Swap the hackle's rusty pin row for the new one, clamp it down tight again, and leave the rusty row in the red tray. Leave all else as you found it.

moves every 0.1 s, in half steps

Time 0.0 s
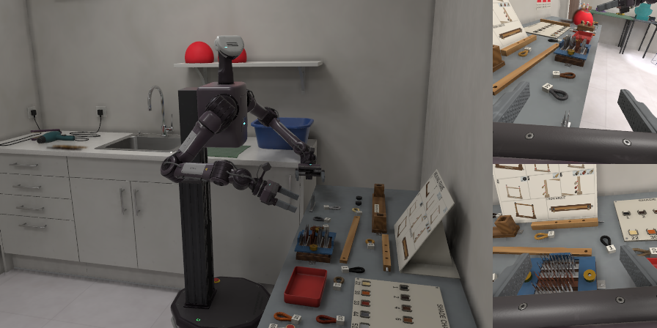C514 R544639641591540485482504402110e425620701 L574655769492517402400495508110e528596879

R499498501 L497498500
R508496515499498504500 L499490513510496507500
R523492537498496511500 L503478532525488517500
R535486559499496518500 L509464555541478527500
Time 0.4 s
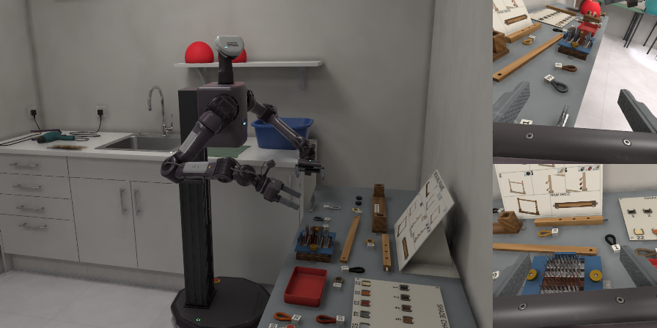C514 R547638647588545487484502401110e425620699 L575652774496530405401485500110e526591882

R544482576500494524500 L512452570551470533500
R549480583498492526500 L511446580555460534500
R548480587498492526500e556508418 L512444584557452533500
R545478590500492524500e577504405 L514440586552446529500
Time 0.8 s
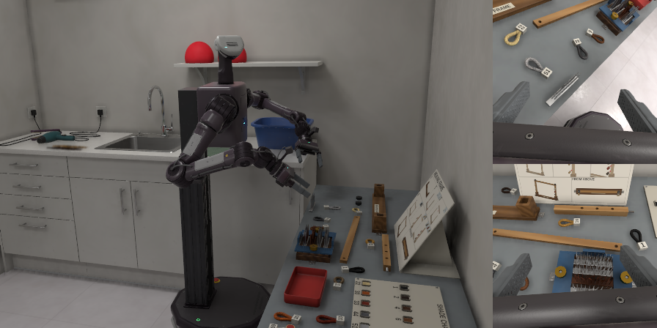C514 R559633666579561491489499401110e433621685 L578640792512567427414470458110e517574892

R541478592500490524500e601490384 L514440586549440523500
R530480582500492521500e614476385 L512446579542444517500
R521482568499494518500e616466397 L511452567533450508500
R517484564499494516500e615440402 L510456558526454505500
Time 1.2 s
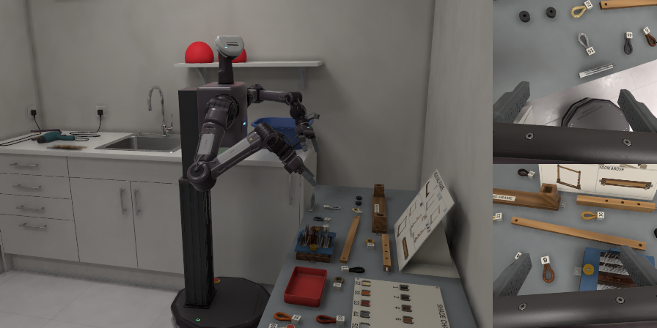C514 R565630682570571494495496400110e456617661 L581629807527585455439478423110e513566894

R512486555499494513500e600426415 L506464546520464502500
R505490539502496510500e577432440 L503476532514476499500
R503492532503498508500e563436455 L502484521508482500500
R503492532502498507500e559432462 L501486517508484500500
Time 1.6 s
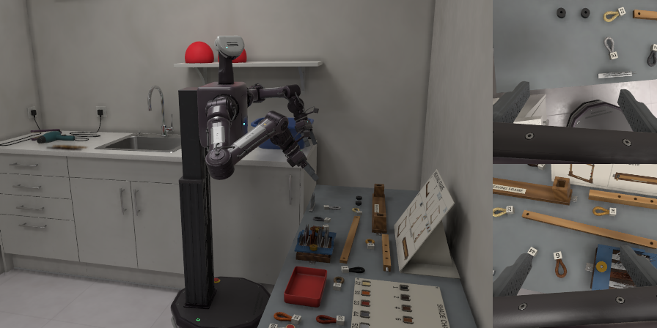C514 R567627692564577495498495400110e474601647 L582623816535590473460488409110e514565894

R503492532502496507500e557432471 L501484517508486500500
R503492532502496507500e558434478 L502486518507486498500
R504492531500498506500e557436485 L501486520507486498500
R503490532500498506500e558436490 L499488516507488498500
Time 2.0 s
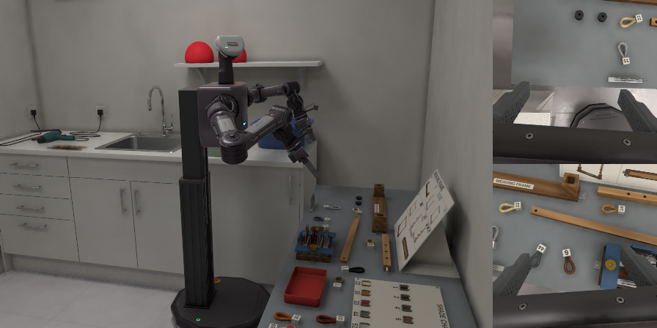C514 R569626699560580496500495400110e487586641 L583620820539590482470494405110e516566893

R501490534502496507500e554440498 L499488513504490498500
R500492533500496506500e551444503 L499490510504492498500
R499490534500498506500e551446503 L499490510504492498500
R499490534500498506500e551448509 L499492510504490498500e510490498
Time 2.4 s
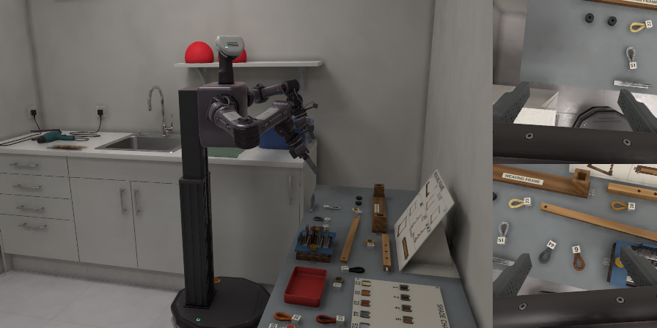C514 R569624705557582498502496400110e498573642 L583618822541590487475497403110e518566892

R500490533500498506500e549452515 L500492511504490498500e504482498
R498486550500496508500e565438527 L500492508
R497482571499494513500e586420549
R496478581499494513500e586418563
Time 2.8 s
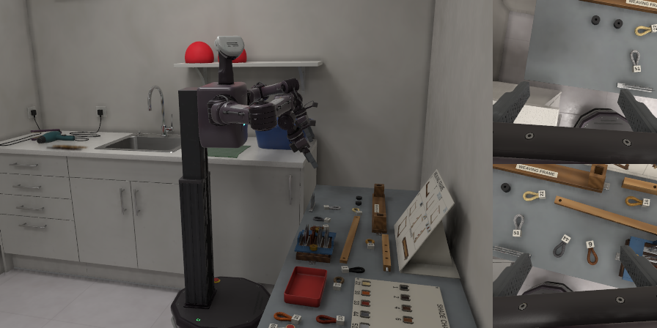C514 R569621719550587499506496400110e513559648 L583617823542590491480499402110e519564892

R495478579499496513500e575430569
R492480571500496511500e557442563
R491486557500496508500e539452552
R493490537500498506500e524464539
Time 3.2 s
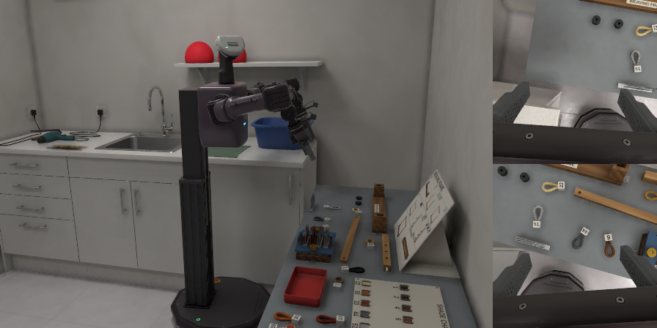C514 R568618734543590500508496400110e526545662 L584617824542590490479499402110e519563892

R495494514e508484512
L497498497
hold
hold
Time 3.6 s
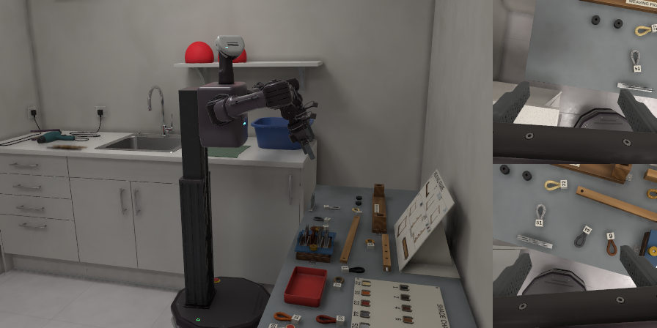C514 R568617734543590500508496400110e527543664 L584617823542590490479499402110e519564892

hold
hold
L496498499
R497498497 L494496497
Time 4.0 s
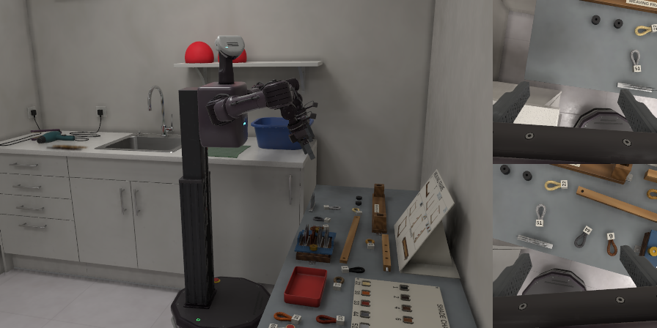C514 R568617735543590500508496400110e527543664 L583617824542590490479499402110e518563892

hold
hold
hold
B500498500
B500493499
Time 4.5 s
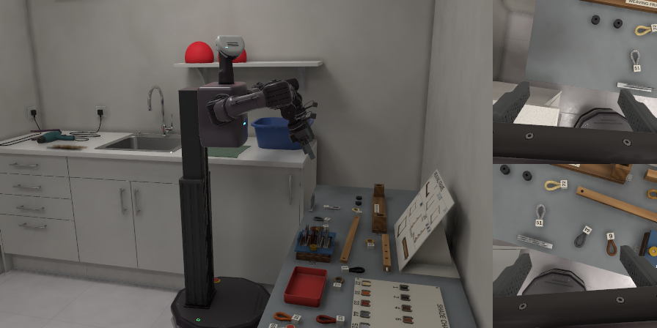C514 R568617734543590500508496400110e527543663 L583617823542590490479499402110e518563892

L497498497 B500484497
B501474496
L495496490501500499500 B501465495
B501458494
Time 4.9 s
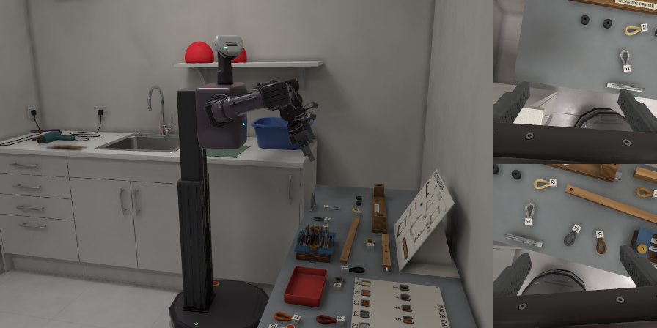C514 R566617723543590499507496400110e524543652 L582617812542590490478499402110e519564881

B501451493
B501445492
B501441491
B501438491
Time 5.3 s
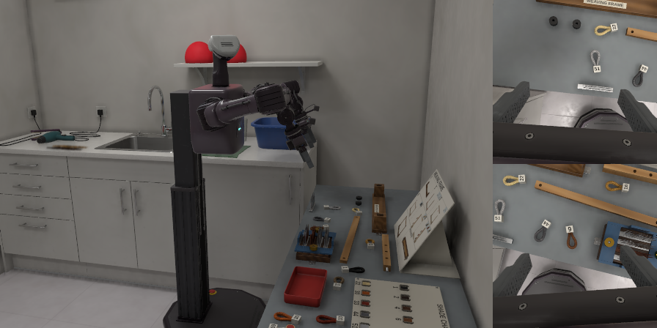C514 R561617697543590499505496400110e517543627 L580617785542590489476499403110e517563856

B501435491
B501434490
B501433490
B501435491
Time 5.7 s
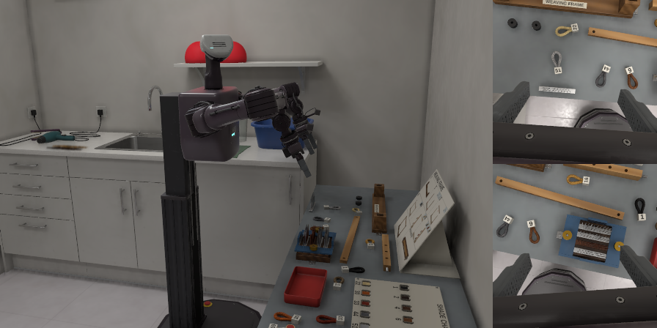C514 R554617664543590497502496400110e509543597 L575617752541590488473499404110e515563826

B501437491
B501442491
B501447492
R497498503 B501452493
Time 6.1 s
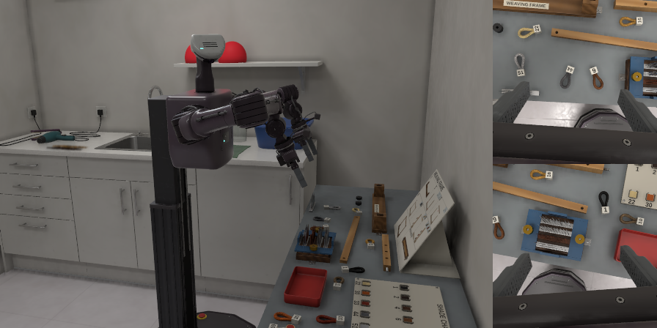C514 R547617636543590496499496400110e500543570 L570617723541590487471499404110e512563798

B501459494
B500467495
B500475496
B500484498
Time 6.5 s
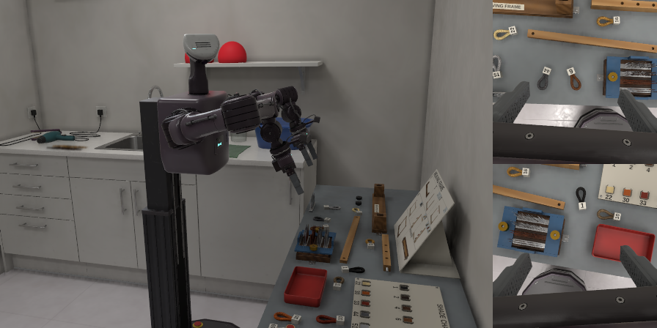C514 R543617620543590496498497400110e494543554 L568617707541590486469500405110e510563782

B500493499
hold
hold
hold
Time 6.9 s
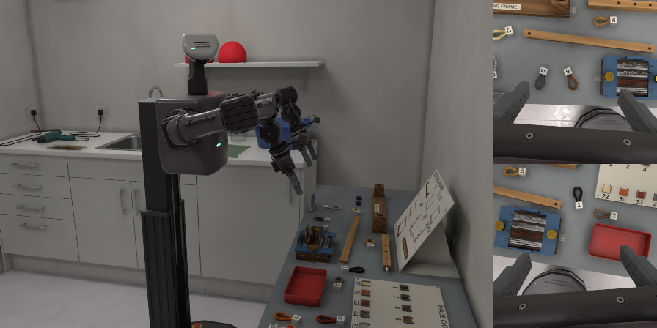C514 R542617618543590495497496400110e494543552 L567617705541590486469499405110e510563780

hold
hold
hold
hold
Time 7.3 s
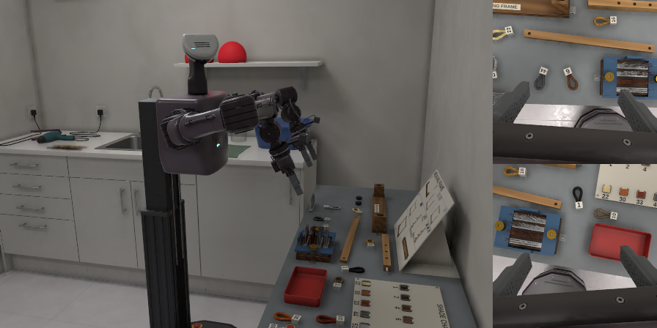C514 R542617617543590495497496400110e494543552 L567617705541590486469499405110e510563780

hold
R505518507516534504460e508482515 L498518487510520501460
R512540514531568507460e514462532 L499538472520540505460e546502474
R516548515536580508460e517458540 L503548464523546507460e557502465
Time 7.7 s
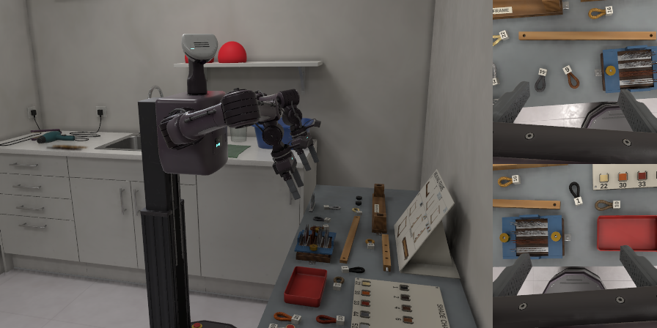C514 R543622619539592496472507404107e495538555 L567622702537592487455505411110e515564778

R516548515534584510460e525490531 L503548464522548506500e554502462
R513546515532586510460e534528523 L497550465522550506460e551496462
R512546516532588510462e533542520 L497546465522550506460e548484460
R512548516529588510500 L498546463519552506500e545478457
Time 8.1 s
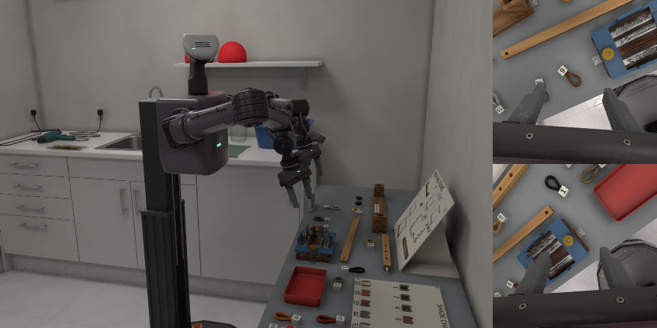C514 R548633623529596497419522446053e502541561 L568633694527596491425515436070e526562769

R514548518526588510500 L498548463517552508500e546476453
R514548518523590510500 L499548466516550509500e543480453
R515548516520590510500 L500546467516552509500e543490447
R513548515517590511500 L499546466513552509500
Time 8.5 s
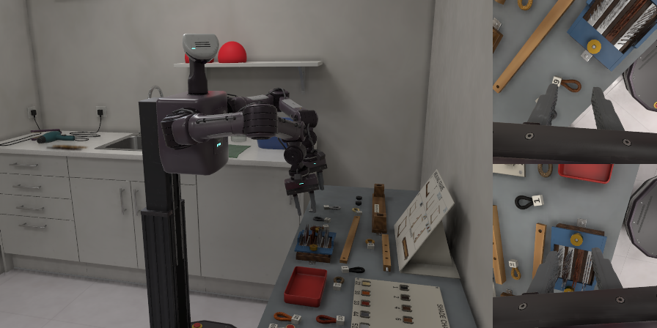C514 R551644627518598498403519513040e508551566 L568644687518598494405515473042e535558759

R513546515517592511500 L499546466512552511500
R514546518515592511500e520542529 L499548466509552511500
R514548518510592512500e523526540 L500548465509554511500
R515548516508592512500e523534543 L499548466509552511500
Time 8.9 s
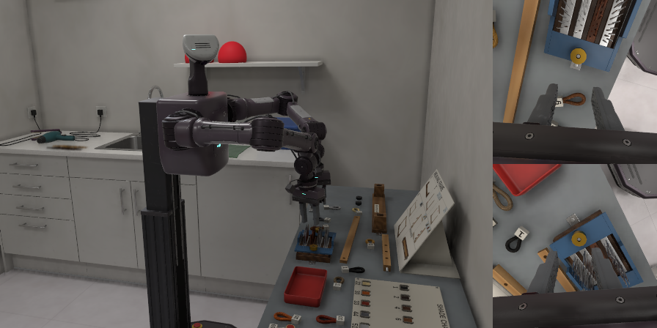C514 R555655631508600499434506575040e513561573 L569655679507600497401507514042e543561747

R513552515506588511500e516548539 L499550466507550510500
R509558511505568510500e508552529 L499556475503538508500
R505562507503546506500e508546529 L499558483500524506500
R499564504501522501500 L495564493501512501500e506542476
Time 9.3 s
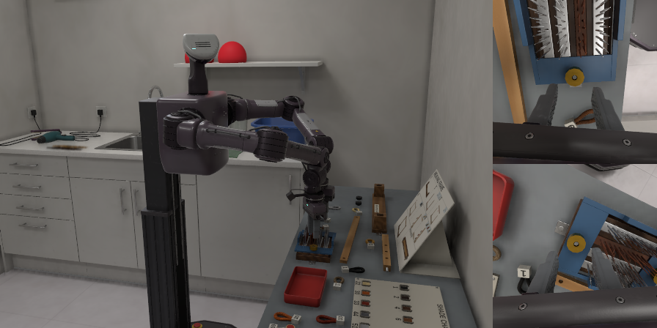C514 R558668634499600500481500598040e515571580 L569668674500600500409500542042e547566737

R500558503 L497558497e502542483
R497550500 L497550500500500500500
R497536497499500499500 L500534500
R499518499 L499518499
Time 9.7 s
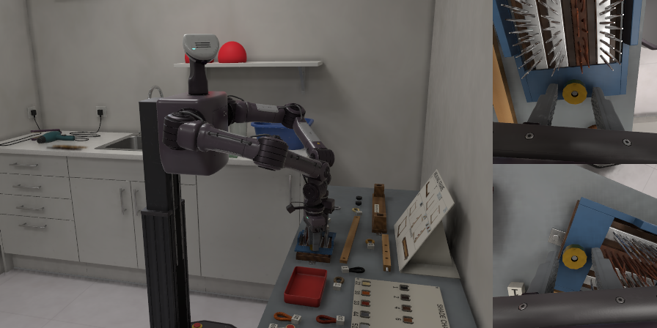C514 R558679634500600500484500599040e515577583 L569679674500600500410500544042e547573734

hold
hold
R497498497
hold
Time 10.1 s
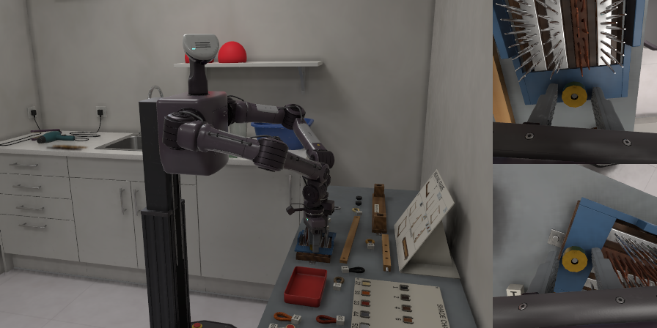C514 R558680634500600500484500599040e515578583 L569680674500600500410500544042e547573734

hold
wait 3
R499498499501500501500
R499498499501500501460 L499496499500500500460
L499498499500500500460
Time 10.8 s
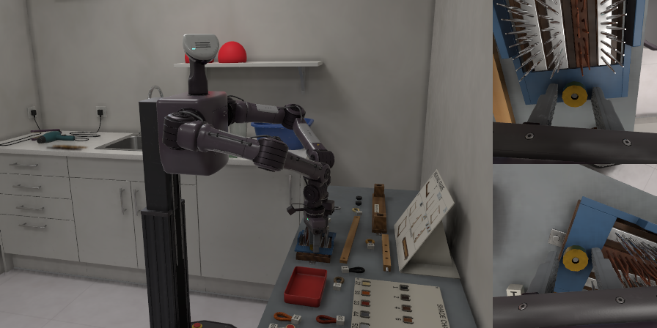C514 R558680634500600500484500599040e515578583 L569680673500600500410500544042e547573734

L499498499500500500460
hold
L497498500
L497498500499500499470
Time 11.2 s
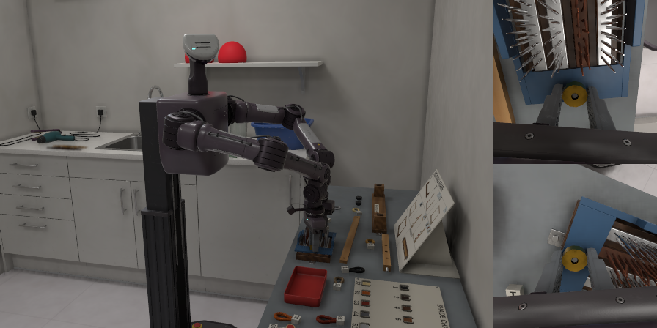C514 R558680634500600500484500599029e515578583 L569680673500600500410500544029e547573734

R497498497500492500500 L499498499500492497500
R497498497500454500500 L499498499501454499500
R499498499500412500500 L499498499500414500500
R499498499501394499500e509468514 L499498499500396500500
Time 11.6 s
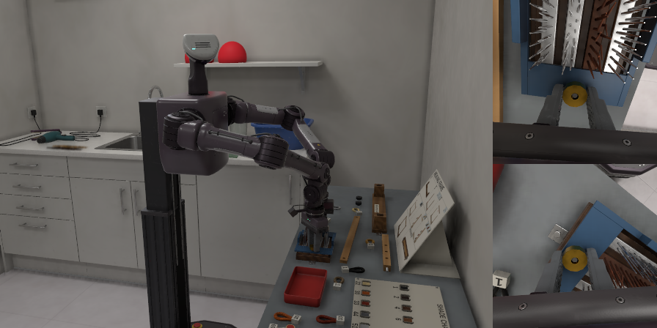C514 R558680634499600500451500587029e516576584 L569680673500600500401500511028e547575735

R499498499501392499500 L499498499500394500500
R497498497500392500500 L499498499500394500500
R497498497500392500500e507468520 L499498499500394500500
R500498497501392499500 L499498499499394499500
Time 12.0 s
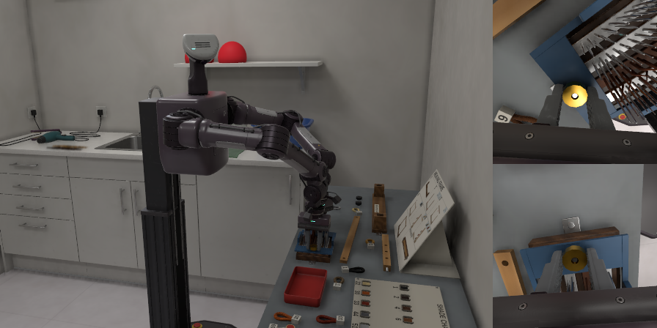C514 R558680634499600500403499523029e518568587 L569680673500600500424500436028e545581736

R500498497501392499500 L499498499499394499500
R500498497500390497500e506480517 L500498500500394500500
R500498497500390497500e505492510 L500498500500394500500
R500498497500392497500e503506500 L500498500500394500500
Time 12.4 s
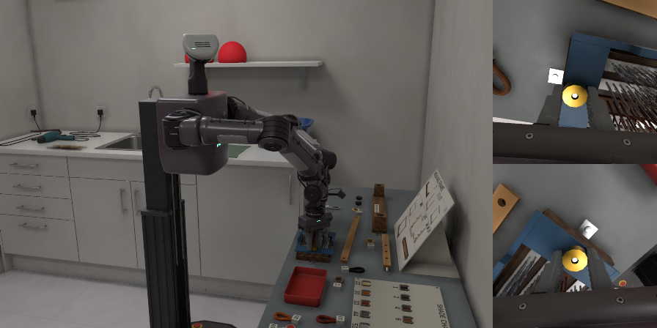C514 R558680634499600501418500443029e519563590 L569680673500600500494500400028e543585737

R500498497500392497500e500504500 L500498500500394500500
R500498497501392499500e500504500 L500498500500392500500e501500496
R500498497501392499500e500502500 L500498500500392500500
R500498497501392499500e499504499 L500498500501394499500e503496497
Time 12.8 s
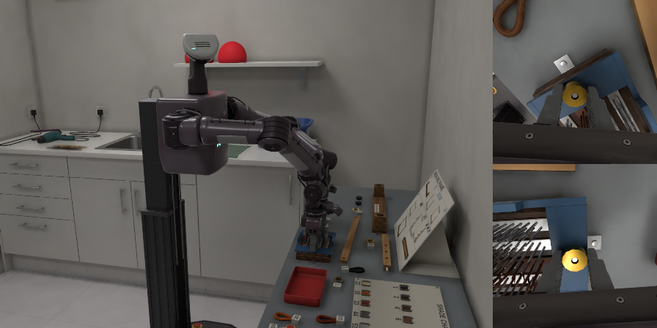C514 R558680634499600500487500401029e519564591 L569680673500600499569500428028e543587738

R500498497501392499500e500504497 L499498501501394499500e504494496
R501498499501392499500e501502501 L499498501500394500500
R501498499501392499500e500500500 L499498501500394500500e501498496
R501498499501392499500e499504499 L499498501500394500500
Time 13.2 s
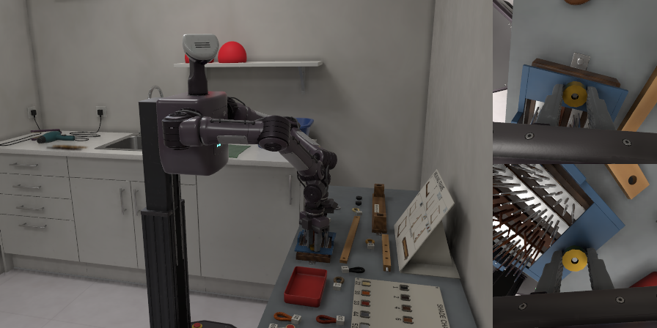C514 R558680634500600500564500423029e519563591 L569680673500600499600500500028e543586738

R500498500503392500500e500502500 L499498501500394500500e504496493
R500498500503392500500e500506497 L499498501501394501500
R500498500501390499510e500504500 L499498501501394501510e501502496
R499498499500392500508e501502501 L497498500500394500509e501500496
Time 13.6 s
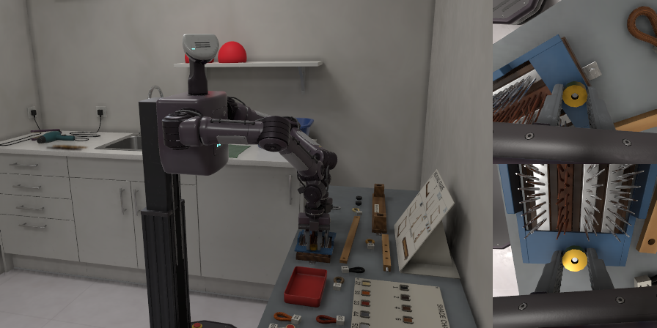C514 R558680634500600500600500496029e519563590 L569680673500600500568500573028e543587738

R499498499500400500500 L497498500500402500500e503494497
R499498499500438500500 L497498500500440500500
R497498500500478500500 L497498500500480500500
hold
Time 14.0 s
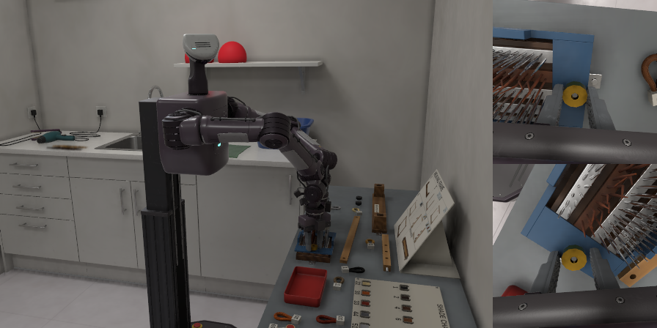C514 R558680634500600500590500543037e519561592 L569680673500600500528500596028e543586738

R497498500
hold
hold
hold
hold
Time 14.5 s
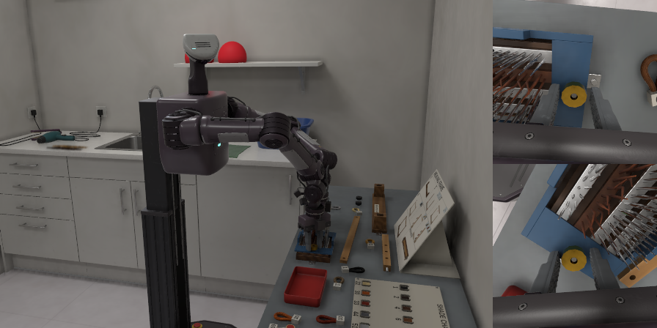C514 R558680634500600500590500543037e519561592 L569680674500600500528500596037e543586738

R497498497501544499500 L499498499500542500500
R497498497501588499500 L499498499500584500500
R499500499500600500500 L497498497500598500500e510478493
R499500499500602500500 L497498497501600499500
